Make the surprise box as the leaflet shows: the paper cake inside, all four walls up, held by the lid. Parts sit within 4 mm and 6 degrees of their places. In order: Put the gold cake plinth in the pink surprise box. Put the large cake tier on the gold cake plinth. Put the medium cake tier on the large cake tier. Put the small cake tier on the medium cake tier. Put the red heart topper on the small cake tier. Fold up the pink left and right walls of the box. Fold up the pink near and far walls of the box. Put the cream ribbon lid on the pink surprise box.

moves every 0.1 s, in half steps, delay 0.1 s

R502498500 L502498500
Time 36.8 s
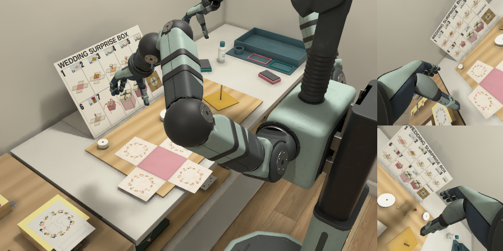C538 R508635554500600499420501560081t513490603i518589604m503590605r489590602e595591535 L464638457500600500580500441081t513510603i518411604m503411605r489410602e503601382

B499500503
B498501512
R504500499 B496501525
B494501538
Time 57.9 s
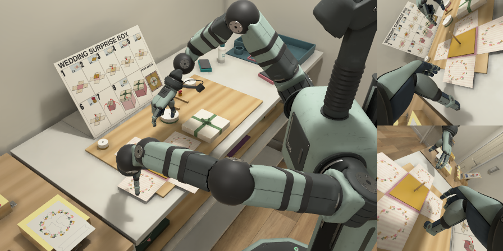C538 R483689501497600497427496431047t512498603i512579604m505536562r491534555e540596497 L463696434500600500531500405081t513510603i518411604m503411605r489410602e524627370

R509510608504510497500
R507512608504510497500
R507518598502508498500
R507528584502506500500
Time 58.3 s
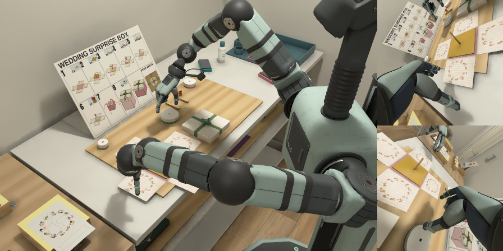C538 R485692524499600499423499436048t512498604i512581605m505536562r491534555e539601511 L463696434500600500531500405081t513510603i518411604m503411605r489410602e524627370

R507552564502504500500
R505566540
R503548518
R501518504
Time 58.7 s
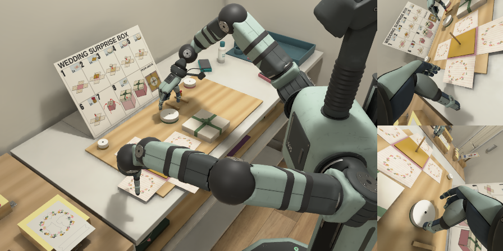C538 R486701536500600500421500438048t512498604i512581605m505536562r491534555e537608519 L463696434500600500531500405081t513510603i518411604m503411605r489410602e524627370

R502498498
hold
hold
hold
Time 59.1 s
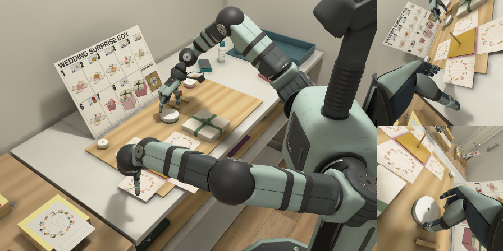C538 R486703536500600500421500438048t512498604i512581605m505536562r491534555e536610520 L463696434500600500531500405081t513510603i518411604m503411605r489410602e524627370

R502498498
hold
R501496496
hold
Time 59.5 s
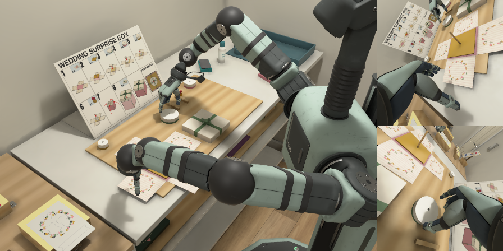C538 R486703536500600500421500438048t512498604i512581605m505536562r491534555e536610520 L463696434500600500531500405081t513510603i518411604m503411605r489410602e524627370

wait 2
Rm500500501
Rt500498500i502503500m499501510
Rt500495500i505506500m499513529
Rt500492500i506506500m499532540
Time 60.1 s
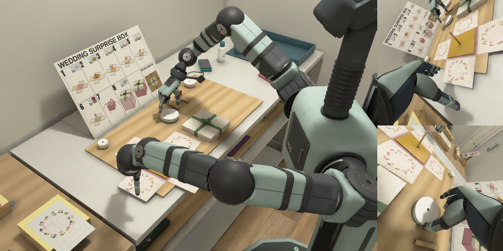C538 R486703536500600500421500438049t512497604i513582605m505536567r491534555e536610520 L463696434500600500531500405081t513510603i518411604m503411605r489410602e524627370

Rt500493499i506505499m501549532
Rm501539516
Rm501524503
Rm500511500
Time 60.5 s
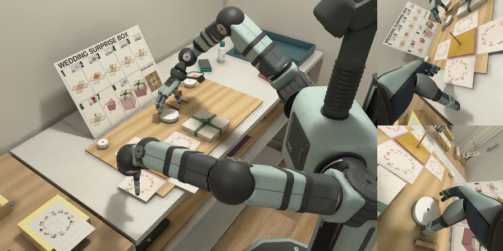C538 R486703536500600500421500438081t512490603i520588604m505583606r491534555e536610520 L463696434500600500531500405081t513510603i518411604m503411605r489410602e524627370

Ri500501500
hold
hold
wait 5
R502512498t500503501i500497501m500498500
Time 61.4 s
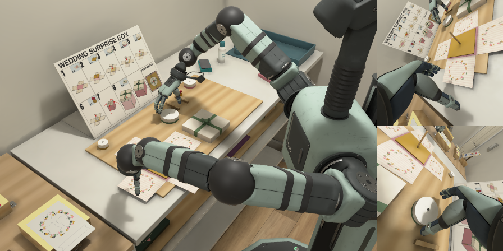C538 R486703536500600500421500438081t512490603i520590604m505589606r491534555e536610520 L463696434500600500531500405081t513510603i518411604m503411605r489410602e524627370

R504526497
R504532497
R502528498
R502526498
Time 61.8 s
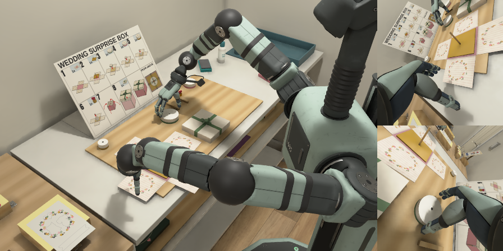C538 R486709536500600500421500438081t512492604i520587605m505587606r491534555e534613521 L463696434500600500531500405081t513510603i518411604m503411605r489410602e524627370

R502524498
R502514498
hold
hold
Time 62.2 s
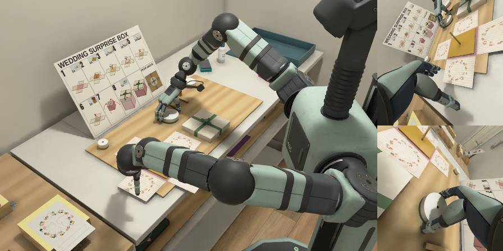C538 R486713536500600500421500438081t512492604i520587605m505587606r491534555e533616522 L463696434500600500531500405081t513510603i518411604m503411605r489410602e524627370

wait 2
Rt500504501i500497501m500499500
Rt500507501i500493501m500496500
Rt500510500i500490500m500492499
Rt500507500i500490500m500490500
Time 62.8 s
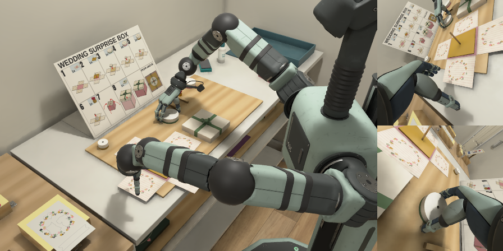C538 R486713536500600500421500438077t512495605i520584606m505586606r491534555e533616522 L463696434500600500531500405081t513510603i518411604m503411605r489410602e524627370

Rt500499500i500502500m500495500
Rt500502501i500501501m500501501
Rt501507501i499500500r500500497
Rt500508501i500496500m500499500
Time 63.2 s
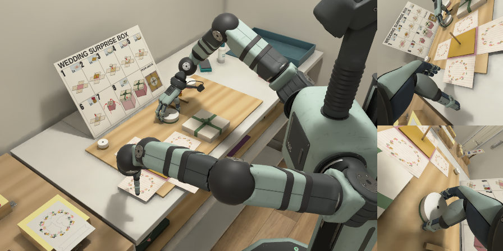C538 R486713536500600500421500438070t512498605i520581606m505579606r491534555e533616522 L463696434500600500531500405081t513510603i518411604m503411605r489410602e524627370

hold
Ri500495500r500500498
Rt500505500r500500498
R502494498r500500498
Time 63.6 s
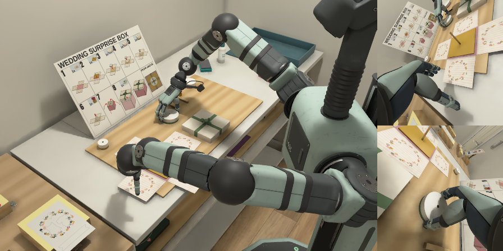C538 R486713536500600500421500438066t512501605i520580605m505579606r491534552e533616522 L463696434500600500531500405081t513510603i518411604m503411605r489410602e524627370

R502476498t500506500r500500498
R504454497i499495501m500498500r500501498
R504428497
R505414491
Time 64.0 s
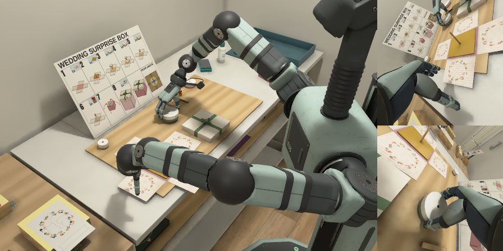C538 R486708536500600500421500438066t512501605i520580605m505579606r491534550e535613521 L463696434500600500531500405081t513510603i518411604m503411605r489410602e524627370

R501422473
R499440451
R497464425
R495478405t501507500r500501499
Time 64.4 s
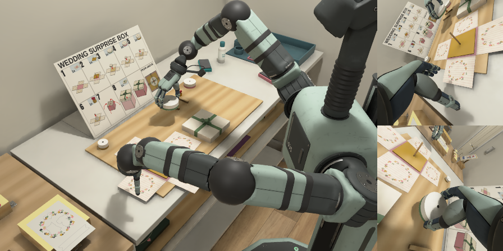C538 R486693531500600500421500438066t512501605i520579605m505579606r491535549e539603514 L463696434500600500531500405081t513510603i518411604m503411605r489410602e524627370

R498488395
R497488393
R497490393
R497490391e503488414
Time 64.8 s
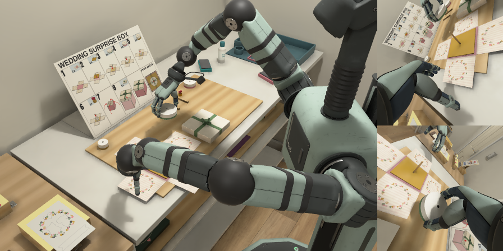C538 R484690508500600500421500438065t513502604i520580605m505579606r491536548e540595495 L463696434500600500531500405081t513510603i518411604m503411605r489410602e524627370

R497492393
R496494397
R497498413
R498504429
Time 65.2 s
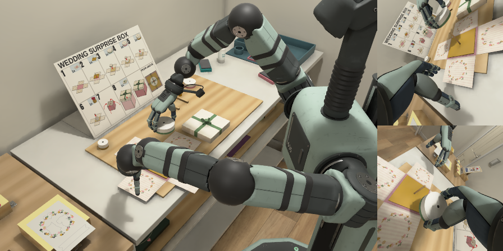C538 R483689486500600500422500438065t513502604i520580605m505579606r491536548e542594479 L463696434500600500531500405081t513510603i518411604m503411605r489410602e524627370

R499510439e502504467
R499512447e503502481
R500508467e501500494
hold
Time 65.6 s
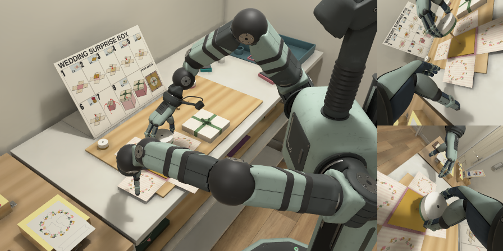C538 R482691474500600500421500438065t513502604i520580605m505579606r491536548e543594474 L463696434500600500531500405081t513510603i518411604m503411605r489410602e524627370

hold
hold
hold
hold
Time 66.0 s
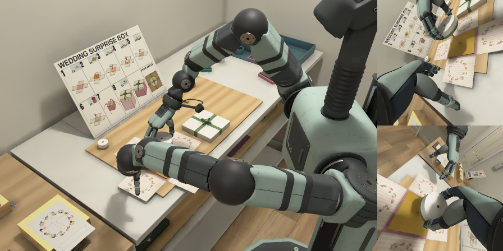C538 R482691474500600500422500438065t513502604i520580605m505579606r491536548e543594474 L463696434500600500531500405081t513510603i518411604m503411605r489410602e524627370

R502498502
hold
R502498502500502500500
R502498500
Rt499506501i501494501m500497500
hold
